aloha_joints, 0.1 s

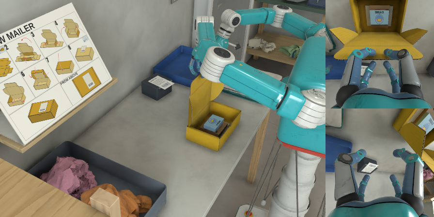R joints 72 60 -57 103 89 -74 -12, 515 -193 1029, 24 32 -92, 32 87 38, 80, tips 0 -47 123, 46 0 123, 0 47 123, -47 0 123. L joints 104 26 -79 71 106 -92 16, 488 21 1080, -1 2 -100, -64 77 2, 30, tips 0 22 123, 21 0 123, 0 -22 123, -21 0 123. Torso joints 463. Base. Camera 49 1289 1868, 35 -73 -59, -90 -44 1
[1.814, 0.454, -1.372, 1.241, 1.842, -1.605, 0.273, 0.24, 0.000, 0.022, 0.123, 0.021, 0.000, 0.123, 0.000, -0.022, 0.123, -0.021, 0.000, 0.123, 1.254, 1.052, -1.000, 1.793, 1.545, -1.288, -0.210, 0.63, 0.000, -0.047, 0.123, 0.046, 0.000, 0.123, 0.000, 0.047, 0.123, -0.047, 0.000, 0.123, 0.463, 0.000, 0.000, 0.000]

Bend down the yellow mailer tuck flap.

[1.814, 0.456, -1.371, 1.243, 1.841, -1.605, 0.274, 0.20, 0.000, 0.017, 0.123, 0.018, 0.000, 0.124, 0.000, -0.019, 0.124, -0.018, 0.000, 0.124, 1.254, 1.052, -1.000, 1.793, 1.545, -1.288, -0.210, 0.63, 0.000, -0.047, 0.123, 0.046, 0.000, 0.123, 0.000, 0.047, 0.124, -0.046, 0.000, 0.124, 0.463, 0.000, 0.000, 0.000]
